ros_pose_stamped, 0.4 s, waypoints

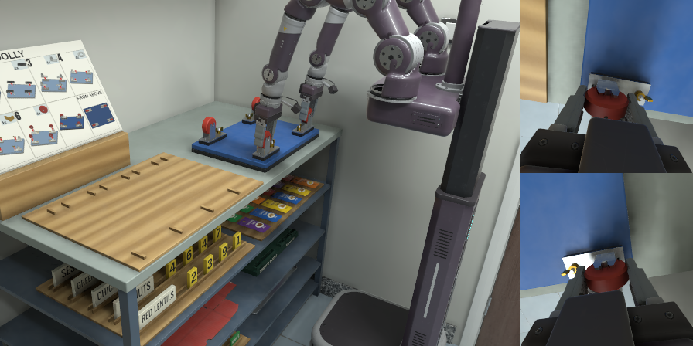R 451 -164 95, 12 0 -99, 0 -100 0, 58. L 450 166 93, 11 0 -99, 1 -100 0, 58. Base. Camera -254 1435 634, 45 -79 -42, -86 -51 5
right_pose: {position: {x: 0.4512, y: -0.1639, z: 0.0952}, orientation: {x: 0.998, y: -0.002, z: 0.061, w: 0.000}}
right_gripper: {position: 0.0585}
left_pose: {position: {x: 0.4497, y: 0.1662, z: 0.0933}, orientation: {x: -0.998, y: -0.004, z: -0.056, w: 0.001}}
left_gripper: {position: 0.0584}
base: {forward: 0.0000, left: 0.0000, turn_left: 0.000}

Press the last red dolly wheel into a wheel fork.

right_pose: {position: {x: 0.4511, y: -0.1636, z: 0.0970}, orientation: {x: 0.998, y: -0.002, z: 0.056, w: 0.000}}
right_gripper: {position: 0.0487}
left_pose: {position: {x: 0.4495, y: 0.1665, z: 0.0952}, orientation: {x: -0.999, y: -0.004, z: -0.051, w: 0.001}}
left_gripper: {position: 0.0487}
base: {forward: 0.0001, left: 0.0001, turn_left: 0.000}
